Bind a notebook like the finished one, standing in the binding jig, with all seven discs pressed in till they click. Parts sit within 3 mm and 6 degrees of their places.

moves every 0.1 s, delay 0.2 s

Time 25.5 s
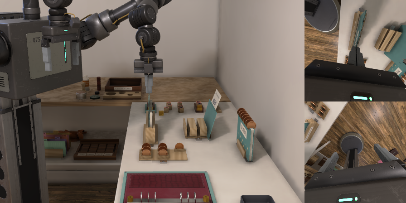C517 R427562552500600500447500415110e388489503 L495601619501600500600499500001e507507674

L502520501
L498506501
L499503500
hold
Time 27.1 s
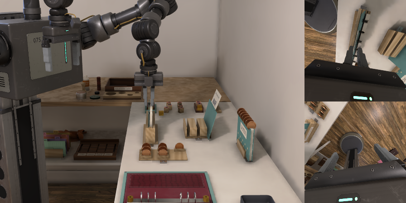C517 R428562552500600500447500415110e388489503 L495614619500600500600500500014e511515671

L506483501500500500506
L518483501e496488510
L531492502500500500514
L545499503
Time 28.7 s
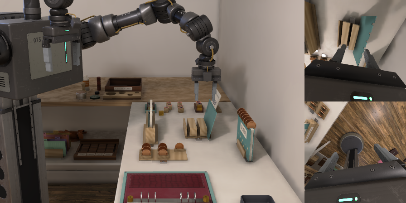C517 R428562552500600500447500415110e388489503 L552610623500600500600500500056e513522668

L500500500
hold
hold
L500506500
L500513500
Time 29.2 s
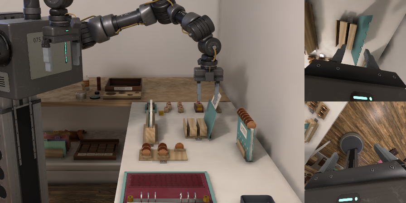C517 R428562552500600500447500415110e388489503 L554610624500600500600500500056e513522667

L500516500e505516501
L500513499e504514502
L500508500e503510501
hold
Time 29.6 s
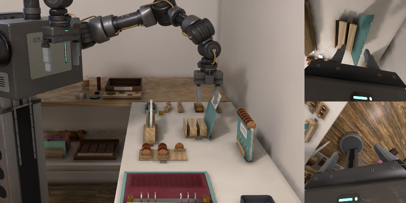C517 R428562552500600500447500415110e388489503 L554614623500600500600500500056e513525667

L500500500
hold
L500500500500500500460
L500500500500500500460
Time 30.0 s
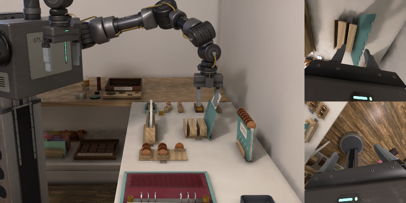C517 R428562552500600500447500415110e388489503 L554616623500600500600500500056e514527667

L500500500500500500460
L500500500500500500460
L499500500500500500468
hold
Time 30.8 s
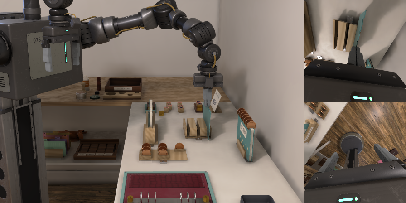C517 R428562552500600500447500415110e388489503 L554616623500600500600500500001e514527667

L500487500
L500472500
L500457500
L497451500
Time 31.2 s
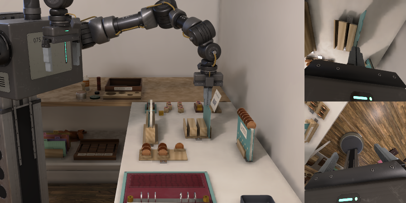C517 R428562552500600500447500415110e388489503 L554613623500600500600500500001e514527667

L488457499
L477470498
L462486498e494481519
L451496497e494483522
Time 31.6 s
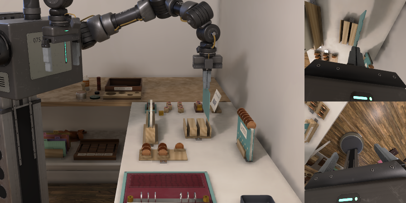C517 R428562551500600500447500415110e388489503 L551596623501600500600499500001e511517668

L444502497e496488521
L441503496e497493517
L441503495
L442503496
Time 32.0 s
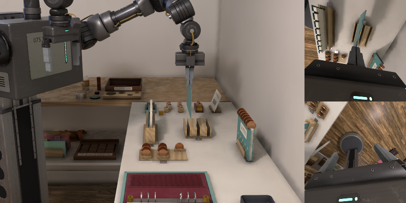C517 R428562552500600500447500415110e388489503 L533595622501600500600499500001e509510676

L443503496
L446503496
L456503496
L468502497
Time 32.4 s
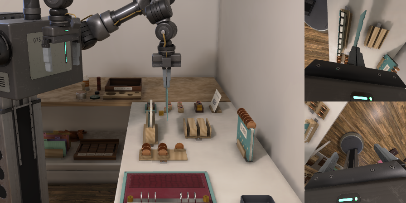C517 R428562552500600500447500415110e388489503 L510595620501600500600499500001e508509679

L484501498
hold
hold
hold
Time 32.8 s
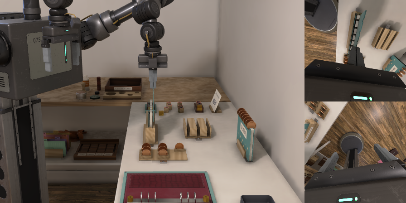C517 R428562551500600500447500415110e388489503 L499596619501600500600499500001e507508677

hold
L496503501
L493507501
L494510501
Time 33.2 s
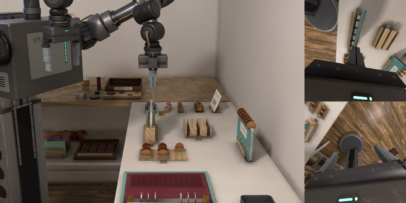C517 R428562552500600500447500415110e388489503 L499596619500600500600500500001e507508677

L497512500
L499513500
L500515500e503506497
L501519500
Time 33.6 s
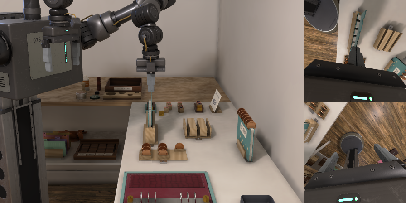C517 R428562552500600500447500415110e388489503 L498600619501600500600499500001e508510676

L501524500
L501525500
L500522500
L500514500
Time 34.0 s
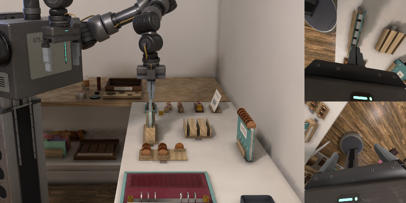C517 R428562552500600500447500415110e388489503 L498608619500600500600500500001e510514674

L499508500
hold
hold
hold
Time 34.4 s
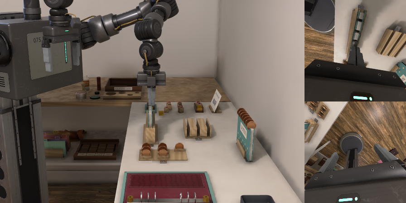C517 R428562552500600500447500415110e388489503 L498614619500600500600500500001e512519673

L500500501500500500513
hold
hold
hold
hold
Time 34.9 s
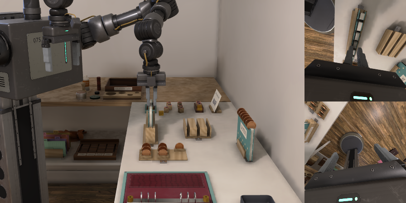C517 R428562552500600500447500415110e388489503 L498614620501600500600499500014e512519673

hold
L499491498
L499483496500501500500
L499483495500504500500
L499491494500507500500
L499497491500511500500
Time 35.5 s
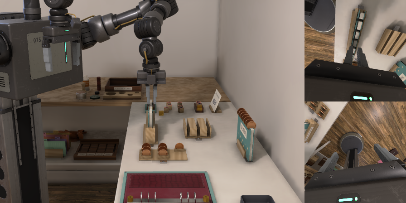C517 R428562552500600500447500415110e388489503 L498612619501600500600499500014e511517673

L500500486500515500500
L499501482500518500500
L498500480500520500500
L498500479500521500500e495495479
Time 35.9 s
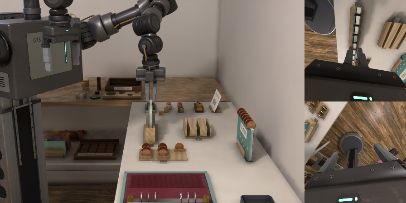C517 R428562552500600500447500415110e388489503 L498608616501600500599499489014e510515670

L498500480500521500500
L498500480500522500500
L498500479500521500500
L498500479500522500500
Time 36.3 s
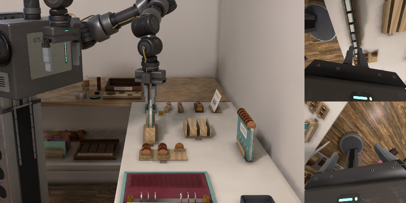C517 R428562552500600500447500415110e388489503 L497609608500600500591500459014e509514662

L498500479500521500500
L498500479500521500500
L498500480500521500500
L498500480500522500500
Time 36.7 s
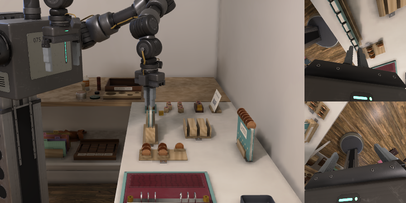C517 R428562552500600500447500415110e388489503 L496609599500600500575500434014e507514654

L498501480500521500500
L498501480500521500500
L498502481500521500500
L499503482500521500500
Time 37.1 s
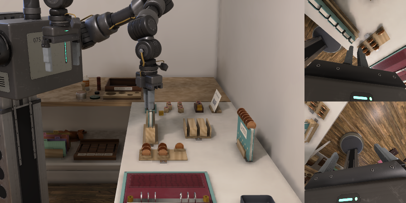C517 R428562552500600500447500415110e388489503 L496609591500600500553500415014e504514647

L499504484500521500500
L499506485500521500500
L499507486499520500500
L499512486500517500500
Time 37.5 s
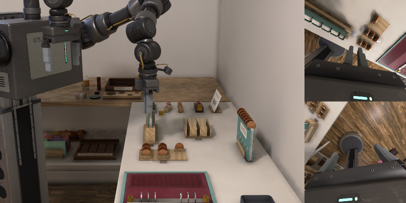C517 R428562552500600500447500415110e388489503 L495610584500600501527500404014e501514640

L499519485500513500500
L498534487500508500500
L499546490
L500544495e502528487
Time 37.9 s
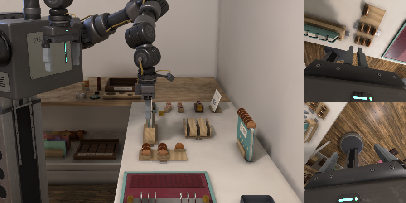C517 R428562552500600500447500415110e388489503 L495615578500600500503500400014e499517633

L500534498
L500517500
hold
hold
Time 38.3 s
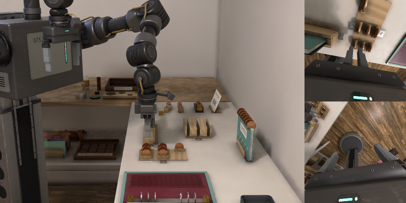C517 R428562551500600500447500415110e388489503 L495629576500600501500501400014e500527628

hold
L500500500
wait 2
L500507500
L501515500
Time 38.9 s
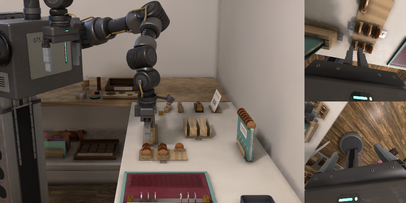C517 R428562552500600500447500415110e388489503 L495632576500600500501500400014e500529627

L501519500
L500516500
L499511500
L500506500
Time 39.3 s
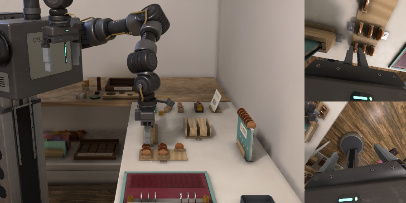C517 R428562552500600500447500415110e388489503 L495637576500600500501500400014e500532627

hold
hold
hold
L500500500500500500486
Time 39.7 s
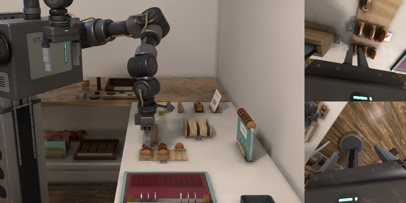C517 R428562552500600500447500415110e388489503 L495640576500600500501500400014e500534626

hold
hold
hold
hold
hold
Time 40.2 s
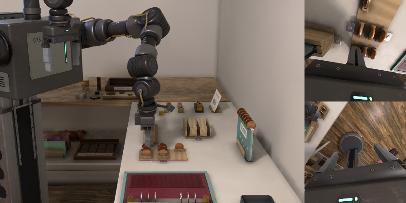C517 R428562552500600500447500415110e388489503 L495640575500600500501500400003e500535626

L500487500
L500472500
L500456500
L499448501
L500443502
L500444506
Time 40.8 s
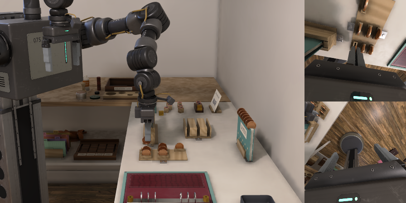C517 R428562551500600500447500415110e388489503 L495631575500600500501500400003e500528628

L501454517
L501465529
L503480543
L504491552
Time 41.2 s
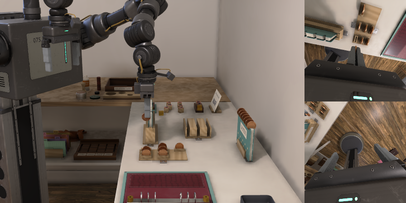C517 R428562551500600500447500415110e388489503 L495612577501600500501500400003e498513635

L504499558
L504501559e513494552
L503501557e510495552
L503501558e507497553
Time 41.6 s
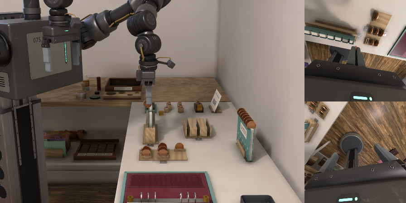C517 R428562552500600500447500415110e388489503 L496605597501600500501500400003e503508653

L503501558e505499554
L503501557
L503501551
L502503542
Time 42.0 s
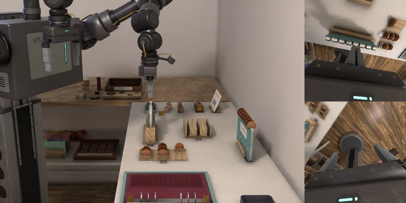C517 R428562551500600500447500415110e388490503 L497605620500600500501500400003e506506674

L502505528e504514530
L501508517e506517519
L501507508
hold
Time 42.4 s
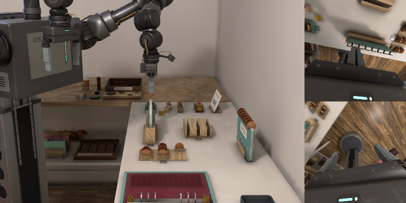C517 R428562552500600500447500415110e388489503 L498606637500600500501500400003e507509691

hold
L499499499
hold
hold
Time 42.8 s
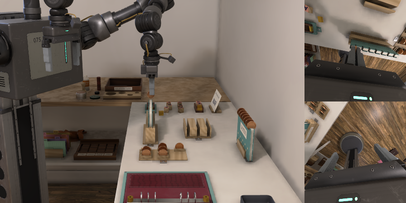C517 R428562552500600500447500415110e388489503 L498608639500600500501500400003e508512693

hold
L499502499
L499504499
L499506499
L500508500
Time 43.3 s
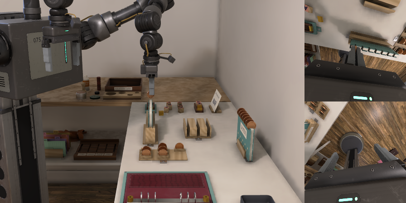C517 R428562552500600500447500415110e388489503 L498608639500600500501500400003e508512693

L500509500
L500510500
L500508500
L500506500
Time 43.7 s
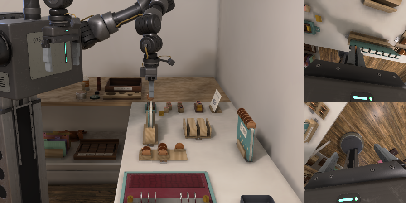C517 R428562552500600500447500415110e388489503 L498611638500600500501500400003e509514692

L499504500
hold
L500501500
L500498500
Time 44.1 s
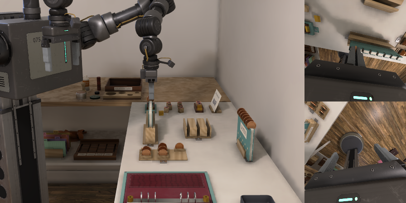C517 R428562552500600500447500415110e388489503 L498613638501600500501500400003e510516691

L500496500
hold
L499497500
hold
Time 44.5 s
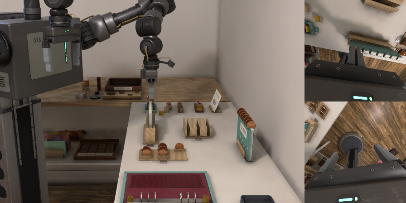C517 R428562552500600500447500415110e388489503 L498612638500600500501500400003e510515691

hold
hold
hold
hold
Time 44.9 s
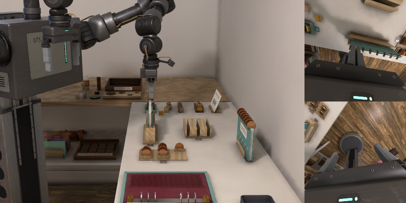C517 R428562552500600500447500415110e388489503 L498612638500600501501501400003e510515691

hold
L500503500
L500506500
L500506500
L500503500500500500510
hold
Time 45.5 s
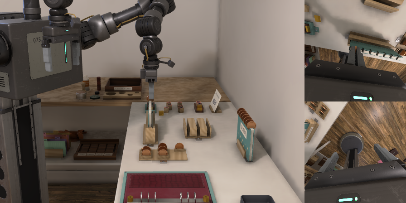C517 R428562552500600500447500415110e388489503 L498612638500600500501500400003e510516691

hold
L500503500
hold
hold
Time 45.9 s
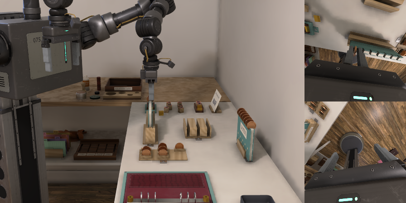C517 R428562552500600500447500415110e388489503 L498613638500600500501500400013e510516691

hold
hold
hold
L500487500
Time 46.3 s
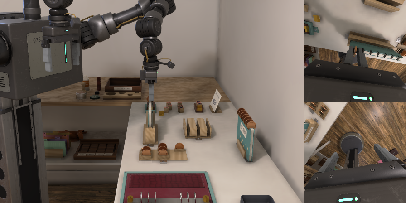C517 R428562552500600500447500415110e388489503 L498613638500600500501500400013e510516691

L500475498
L499474490
L498483478e496485482
L498493462e498488461
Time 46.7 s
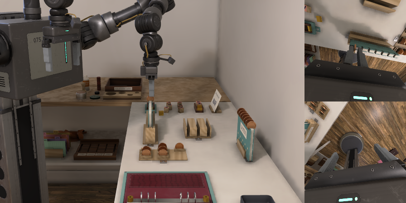C517 R428562552500600500447500415110e388489503 L498607638500600500501500400013e509513692

L498498448
L497500440
L496500437
L496500438
